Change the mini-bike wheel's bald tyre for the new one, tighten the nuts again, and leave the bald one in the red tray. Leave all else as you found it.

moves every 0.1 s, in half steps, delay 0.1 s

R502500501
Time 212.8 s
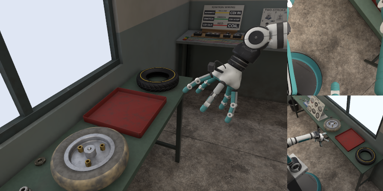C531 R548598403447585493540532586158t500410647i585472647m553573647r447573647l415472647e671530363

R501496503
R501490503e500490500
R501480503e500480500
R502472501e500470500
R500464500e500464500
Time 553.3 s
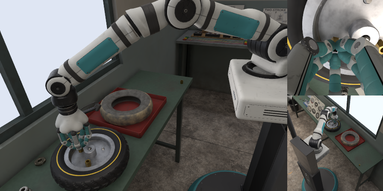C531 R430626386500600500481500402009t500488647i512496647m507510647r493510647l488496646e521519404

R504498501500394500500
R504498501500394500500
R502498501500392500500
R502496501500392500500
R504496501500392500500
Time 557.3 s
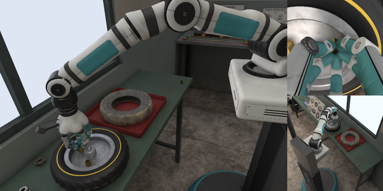C531 R430627387501600500547500588011t500488647i513496647m508510647r494514648l488503646e520521405

R503514499501610503500l504488500
R504506501502582501500i496502498m497499499l504488501
R504492501500538500500r500496498l503490501
R504488501500512500500m497498499r500496498l502492501
Rm499499500r501498499l500498500
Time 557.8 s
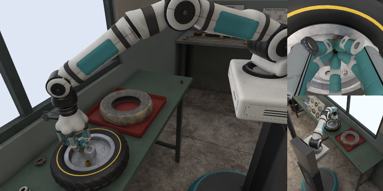C531 R430627386500600500591500541010t500486648i511496646m506510646r492510647l490494647e520520405

Rt500502499i500501500m501499500l499502500
Ri501500500r501500500
Rm501500500l499502500
R504486501t500498499i504499500m502503500r499503500l496500500
R504468501t500494499i507498500m504505500r497505500l493498500
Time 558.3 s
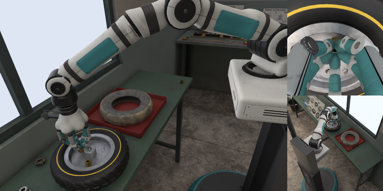C531 R430626386500600500592500540010t500486647i512496646m507510647r492510647l489496647e521519405

R511454511499496502500t500493499i508497500m505506500r496506499l491497500
R521448528499490502500r496505500
R539456549500484506500l496499500
R554472570500480511500
R566486584501478515500
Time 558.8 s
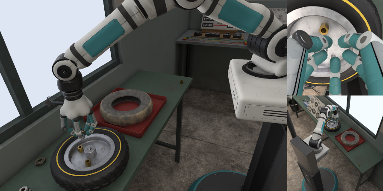C531 R436615393496600500588503548025t500479646i520493646m512516646r488517647l480494646e526507408

R569494589500476517500
R571498589503476520500
R571500588505478521500
R571498588507478520500
R571498588510478519500
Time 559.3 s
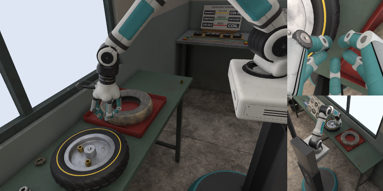C531 R453614417479598499574517566025t500479646i520493646m512517647r488517647l480494646e541486418

R571498589511478515500
R571500589513478511500
R569500589515478506500
R567498586515478499500
R567498586516480498500
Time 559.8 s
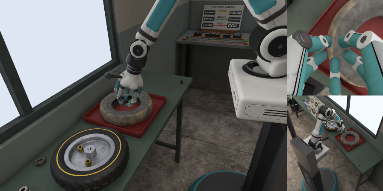C531 R471614440468595504556515581025t500479646i520493646m512517647r488517647l480494646e554476427

R569500589515480495500
R569500589516480493500
R569498589516480493500
R569498589514478492500
R569498589514478492500
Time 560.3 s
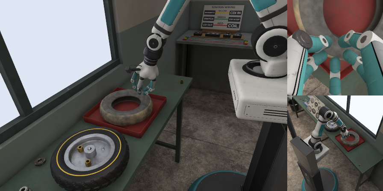C531 R489614464471595511540502592025t500479646i520493646m512517647r488517647l480494646e563473435

R569498589514480492500
R569500589514480491500
R567498588514480491500
R567498588514478491500
R569498589513478490500
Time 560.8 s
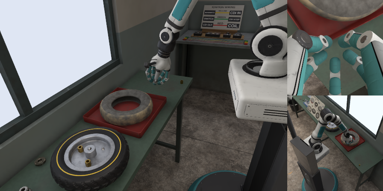C531 R507614487475595517521488597025t500479646i520493646m512517647r488517647l480494646e570471442

R569500589509480487500
R566498590506480483500
R566498590501478481500
R568498591497478480500
R566498590495478481500
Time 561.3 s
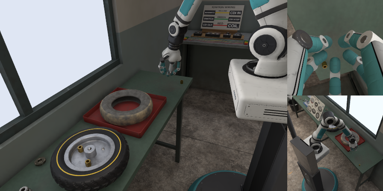C531 R525614511484597517498483598025t500479646i520493646m512517647r488517647l480494646e575472451

R566498590490478481500
R566500590488478482500
R565508587489478485500
R561520581490478487500
R549536566490478492500
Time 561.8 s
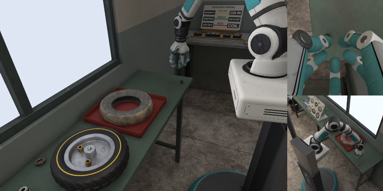C531 R543616534496600505476494597025t500479646i520493646m512517647r488517647l480494646e577479466

R536552546491482495500
R521556523495486496500
R510550508501488498500
R504532501503492499500
hold
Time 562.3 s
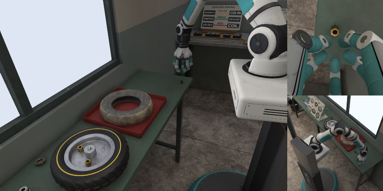C531 R550629543500600500462500592025t500479646i520493646m512517647r488517647l480494646e577490480

R501500498
hold
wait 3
R500498496
hold
R500498496
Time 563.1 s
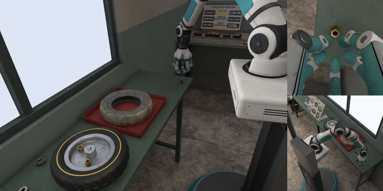C531 R550630543500600500461500592025t500479646i520493646m512517647r488517647l480494646e576491481

hold
hold
R503520499499496502500
R503544497499492502500
R503554497500492500500
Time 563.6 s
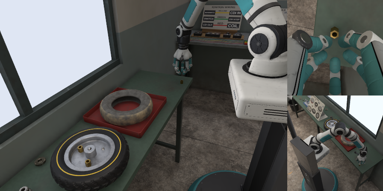C531 R549631543500600500460500592025t500479646i520493646m512517647r488517647l480494646e576492481

R503548499500492500500
R501536498500494500500
R501528498502494501500
R501520498
R503514497500498500500
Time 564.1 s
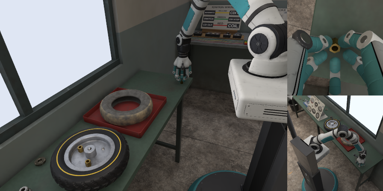C531 R550643543500600500454500589025t500479646i520493646m512517647r488517647l480494646e574499487

R503506499
hold
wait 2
Rt500503500i497501500m498497500r502497500l503501500
Rt500504500i494502500m497496500r503496500l504501500
Rt500504500i493502500r503496500l505501500
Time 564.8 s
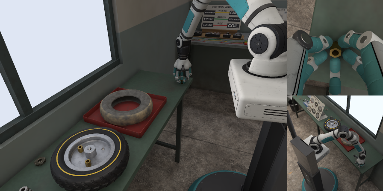C531 R550646543500600499453500588023t500481646i519494646m512516647r488516647l481494647e573500488

Rt500504500i495502500m497496500r503495500l505501500
Rt500504501i495502500m497496500r504495500l505502500
Ri500500499r501499500l501500500
Rt500503497i494502496m496495496r504494495l506502496
Rt500507494i488504492m493490492r508489491l512504492
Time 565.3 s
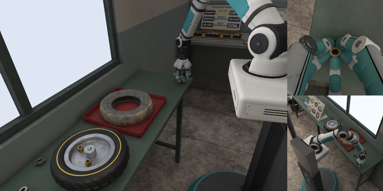C531 R550645543500600500453500588015t500485648i515495647m509512648r490513648l485495648e573500488

Rt500510493i484505491m490487490r510486489l516505490
Rm491489491r509487491l514506491
Ri486505492
hold
Rm492489492
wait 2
R501486496
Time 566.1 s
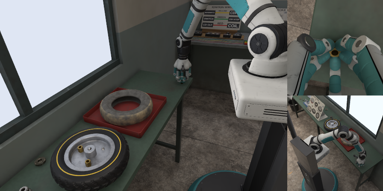C531 R550646543500600499453500588013t500485646i513495646m508511646r492512646l486495646e573500488

R501472496
R501456498500494500500
R501444496502488501500
R497428490504478501500
R492416482506466502500
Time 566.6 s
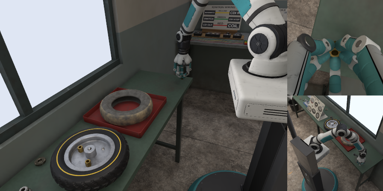C531 R550636542500600501448499585013t500485646i513495646m508511646r492512646l486495646e575495484

R480412464509458504500
R468418445513454505500
R456436425517454506500
R450458412519454507500
R446480406519454507500
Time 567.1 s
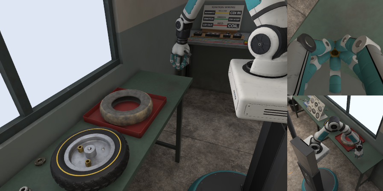C531 R541616529493599511419488558013t500485646i513495646m508511646r492512646l486495646e578478466

R444492406517452506500
R444498406515452506500
R444498406513454505500
R444500406509454504500
R444498407508454501500r507487491
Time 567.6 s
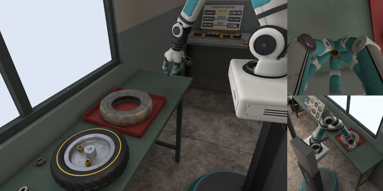C531 R525614504482596521404478516013t500485646i513495646m508511646r492512646l486495646e577471449

R444498407505454498500
R442498407503454497500
R442500407503452499500
R442500407503452499500
R442500407503454497500
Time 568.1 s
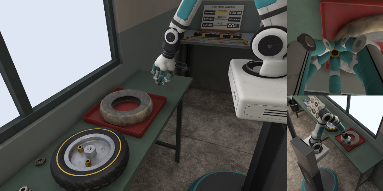C531 R509614479475595516406480472013t500485646i513495646m508511646r491512646l486495646e573469440

R442500407503454497500
R442498407503454499500
R442498407504452500500
R442498407504452500500
R444498407504454500500
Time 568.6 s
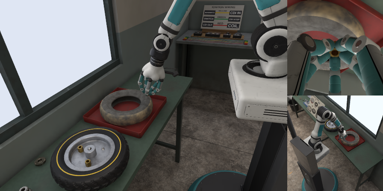C531 R493614454472595510426485434013t500485646i513495646m508511646r491512646l486495646e567470432

R441498409504454500500
R441498409504454495500
R441498409504454491500
R441498409504454489500
R443498409504452484500i486504492m491490492r507487492l514507491
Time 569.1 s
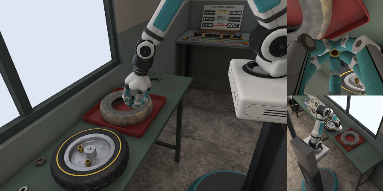C531 R477614429474597503460492409013t500485646i513495646m508511646r491512646l486495646e558474424

R443498409503452482500
R441498409503454480500
R441498409505454481500
R441498409505452482500
R444498412502454484500
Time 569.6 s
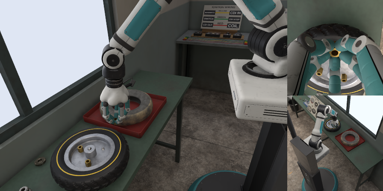C531 R461615404492600500502500400013t500485646i513495646m508511646r491512646l486495646e544484415

R449506420501458487500
R459516433501462492500
R477532461501474498500
R492540486500484500500
R500536500
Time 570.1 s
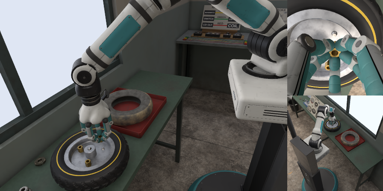C531 R451620387501600501534501406013t500485646i513495646m508511646r491512646l486495646e533498405

R502526501
R502512501
hold
R503498503499500502500
hold
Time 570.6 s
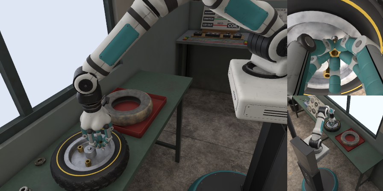C531 R450625387501600501536500407013t500485646i513495646m508511646r491512646l486495646e530501405

hold
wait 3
R505498504
hold
hold
hold
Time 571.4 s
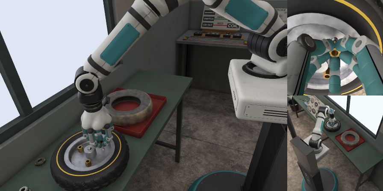C531 R451625387500600501536500407013t500485646i513495646m508511646r491512646l486495646e530501405

R501502503
R501508503
R501508503498500499500
R502506501
R502506501i487504493m492489493r508487492l514508491
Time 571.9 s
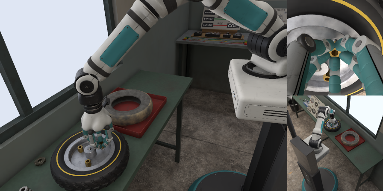C531 R450627388501600500536500407013t500485646i513495646m508511646r491512646l486495646e530502405

R504504501
R504502501
R502502501500502500500
R502502501500510500500
R502500501500518500500
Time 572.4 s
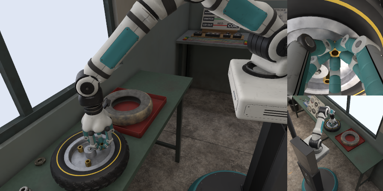C531 R451628388501600500534500406013t500486646i513495646m509511646r491512646l486495646e529503405

R502500501500524500500
R502500501500524500500
R502498501500514500500m491490492l515506491
R502496501
R502494501
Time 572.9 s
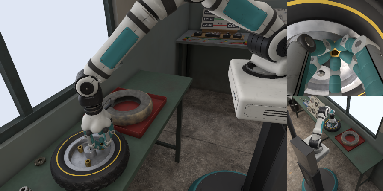C531 R451628388501600500519500402013t500486646i513495646m509511646r491512646l486496646e529503405

R502492501
hold
R502492501
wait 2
Rt500505497i493503496m495495496r504493496l508503496
R502490501t500501500i499500500m500499500r500499500l501500500
R502488501t500499500i501500500m500501500r500501500l499500500
R502488501m500501500r500501500
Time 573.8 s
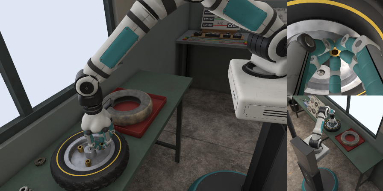C531 R450627388501600500519500402015t500484646i514495647m510512647r491513647l485495647e529502405

R504490501t500499499i500500499m500501499r499501499l499500499
R504492501
R503490503t500499500i502499500m501502500r499501500
R503488503i503500500r499501500
Rt500499501
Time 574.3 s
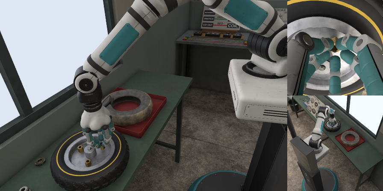C531 R450625388501600500519500402018t500483646i515494646m510513646r490514646l484495646e530501405

Rl499500501
hold
R502498501
R502498501499494502500t500501500i499500500m499499500r501499500l502500500
R502498501499462502500t500505500i496501500m497496500r503496500l505501500
R504498501500428500500l505502500
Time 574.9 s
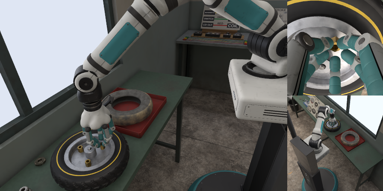C531 R450624388500600500520500402019t500482646i517495646m510514646r490514646l483495647e530500405

R502498501500412500500t500504500i496501500r503496500l504502500
R502498501500408500500t500502499i497501499m498498499r502497499l504501498
R502498501500406500500t500505497i492502496m495494496r505494496l508503495
R504498501500406500500t500501500i498501500m499499500r501499500l501500500
R504498501500408500500t500502499i497501498m498497498r502497498l504501498
